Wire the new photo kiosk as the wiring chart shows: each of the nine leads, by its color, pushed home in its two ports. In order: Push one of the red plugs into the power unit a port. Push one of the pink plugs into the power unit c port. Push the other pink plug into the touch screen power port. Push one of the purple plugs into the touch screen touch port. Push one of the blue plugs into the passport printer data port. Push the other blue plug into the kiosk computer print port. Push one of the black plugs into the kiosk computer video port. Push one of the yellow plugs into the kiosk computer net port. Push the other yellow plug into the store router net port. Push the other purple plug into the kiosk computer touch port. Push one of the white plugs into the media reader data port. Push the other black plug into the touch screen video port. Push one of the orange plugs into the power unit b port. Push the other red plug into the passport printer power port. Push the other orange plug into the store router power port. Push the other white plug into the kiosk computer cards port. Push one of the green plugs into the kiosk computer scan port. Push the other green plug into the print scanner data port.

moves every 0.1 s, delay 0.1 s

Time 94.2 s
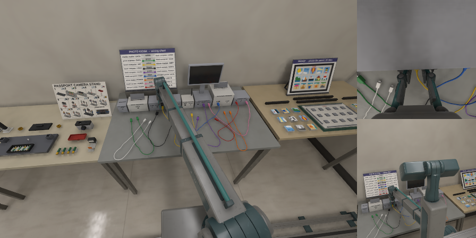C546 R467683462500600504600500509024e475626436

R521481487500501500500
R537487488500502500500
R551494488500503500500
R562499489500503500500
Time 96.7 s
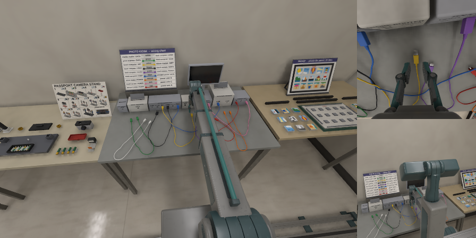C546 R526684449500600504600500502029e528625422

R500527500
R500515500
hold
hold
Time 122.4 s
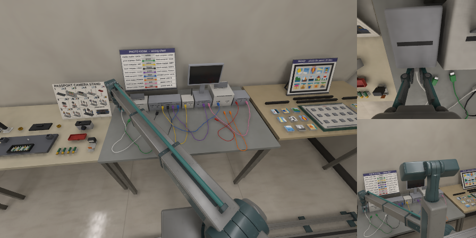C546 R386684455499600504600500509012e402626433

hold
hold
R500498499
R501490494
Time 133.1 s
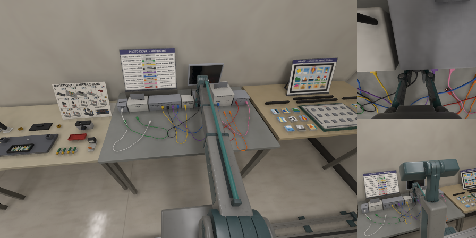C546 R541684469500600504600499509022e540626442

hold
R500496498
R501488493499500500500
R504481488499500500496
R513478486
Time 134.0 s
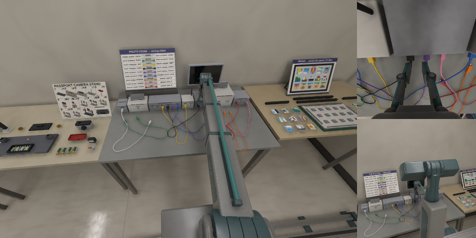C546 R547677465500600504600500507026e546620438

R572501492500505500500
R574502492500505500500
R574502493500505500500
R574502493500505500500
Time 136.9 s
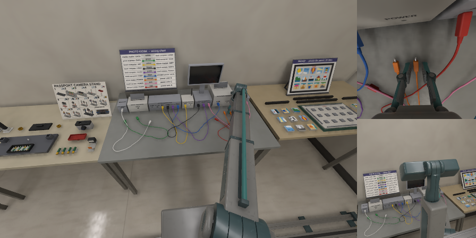C546 R606692456500600504600500503023e598634430

hold
hold
R500498500
R500491500
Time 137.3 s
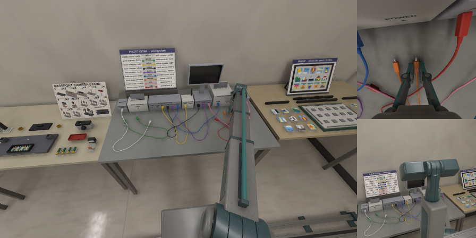C546 R606692456500600504600500502011e598634430

R500482500
R501471500500499500500
R503465501
R512466506500498500500
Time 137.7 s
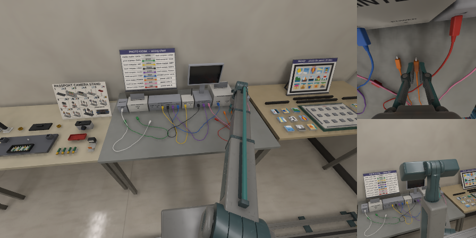C546 R606687456500600504600500503011e598630430

R523471513
R537482521500498500500
R548489527500497500500
R554495530
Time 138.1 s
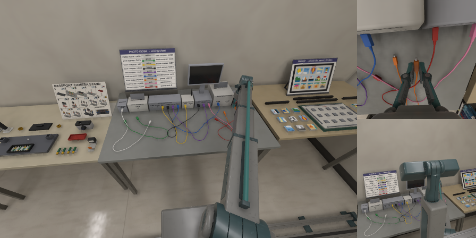C546 R613678460500600504600500505011e603622433

R556499530500497500500
R548505527500497500500
R538510523
R524515518
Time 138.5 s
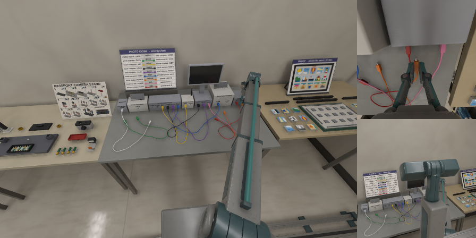C546 R629678468500600503600500508011e618621442

R512517513
R505514508
R502509504
hold
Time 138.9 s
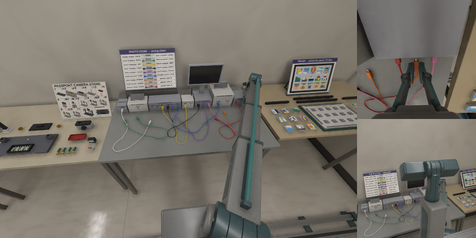C546 R634683472500600503600500509011e623625447

hold
R500501500
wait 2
R500500501
R499500503
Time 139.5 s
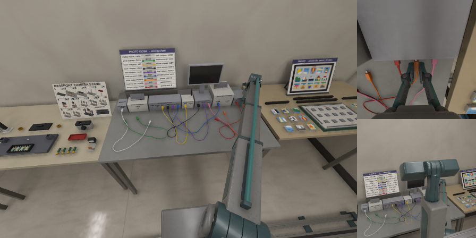C546 R634684472500600504600500509011e624626448

R498500505
R498500507
R499500508
R499500508
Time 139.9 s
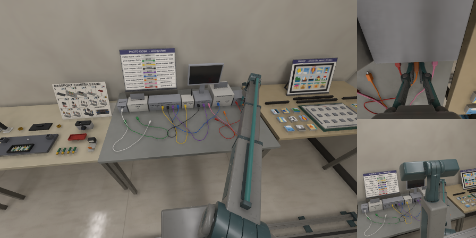C546 R634684474500600504600500509011e623626449

R499500508
R499500508
R499499509
R499499510
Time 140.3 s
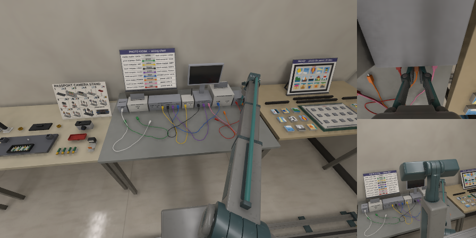C546 R633684476500600503600500509011e623626451

R499499511
R499500513
R499500514
R499499513
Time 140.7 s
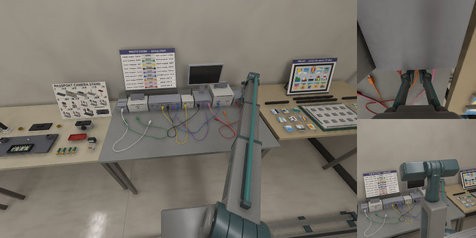C546 R633684478500600502600500509011e623626453

R500500500501500500500
hold
hold
R500500501
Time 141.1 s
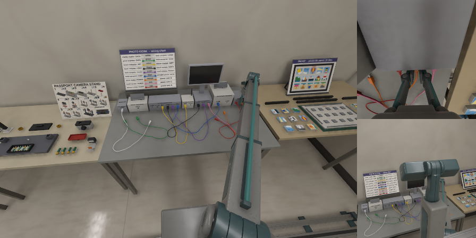C546 R633684477500600502600500509011e623626453

hold
hold
R500499499501500500500
R500499497
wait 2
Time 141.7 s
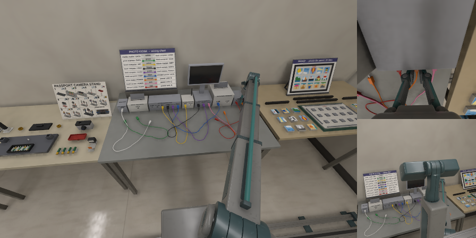C546 R633684477500600503600500509011e623626453

hold
R500499500
hold
hold
hold
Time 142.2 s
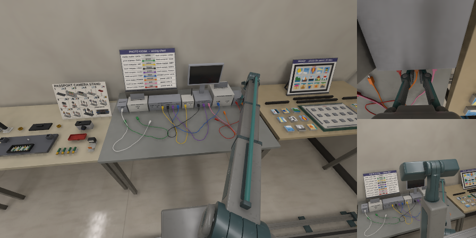C546 R633684477500600503600500508011e623626452

R500500500
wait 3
R500500500500500500514
R500500500500500500510
hold
hold
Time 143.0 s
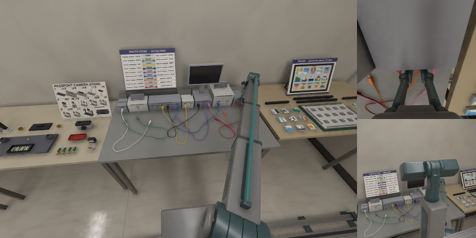C546 R633684477500600503600500509018e623626453

R500498499
R501490494
R499482487500499500505
R491478481500496500500
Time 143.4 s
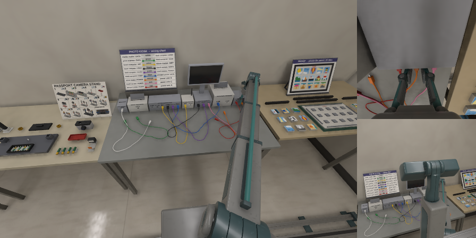C546 R633683477500600503600500509021e623626452

R480480475500491500500
R463487470500485500500
R450494465500480500500
R440499461500477500500
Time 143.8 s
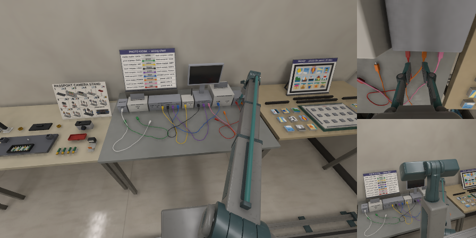C546 R627677469500600503598500518026e619620446

R437501460500476500500
R435501459500476500500
R435502459500476500500
R434502459500475501500
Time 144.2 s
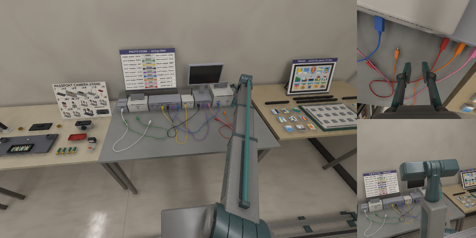C546 R608677457499600503591499542026e602620433

R434502459500475501500
R435502460500475501500
R439502462500477500500
R449502468500480500500
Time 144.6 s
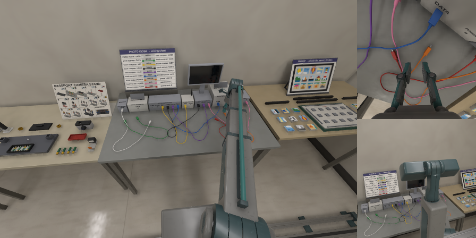C546 R588678445498600503577500564026e584621421

R462501476500485500500
R477501486
R488500493
hold
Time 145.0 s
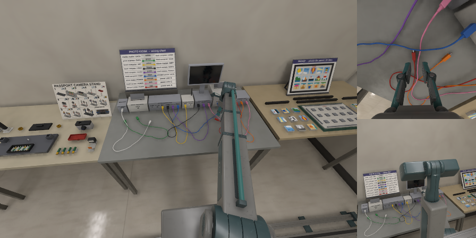C546 R576678438498600503566499575026e572621412

R498500499
hold
hold
hold
R499509499499500500491
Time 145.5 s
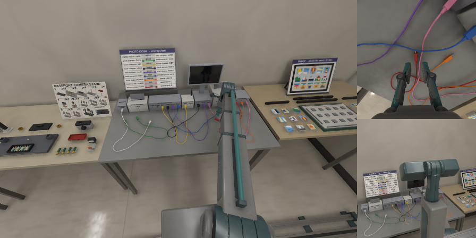C546 R575678437497600503565500576026e571621411

R499519499
R499532499
R499539500
R499536500
